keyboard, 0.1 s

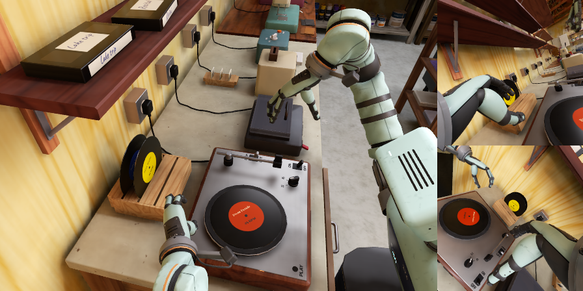R 179 397 549, 17 98 -3, -97 17 14, 81, tips 13 -10 103, 18 89 104, 3 90 105. L -59 520 371, 17 71 68, 52 53 -67, 38, tips 13 -14 105, 18 -64 105, 4 -64 105. Camera 678, 1 66 75, 100 -1 0

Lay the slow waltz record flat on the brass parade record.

L> a12 r3 w4 i1 q3 l3
